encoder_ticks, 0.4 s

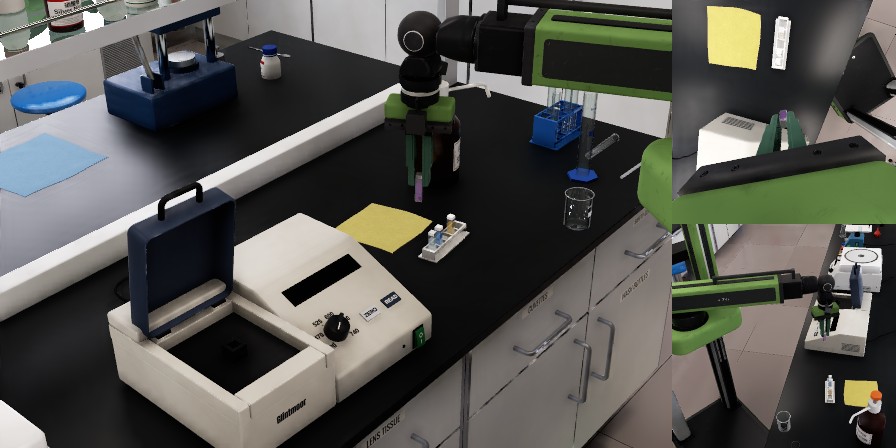R joints -55 56 0 -90 81, 384 470 1026, 1 0 -100, -44 -90 0, 12. Torso joints 782. Camera -1068 906 1813, 85 -17 -50, -21 -98 -3
1425,56,2044,1025,2970,12,782

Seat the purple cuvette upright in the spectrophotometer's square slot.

1297,82,2050,1022,2915,9,782
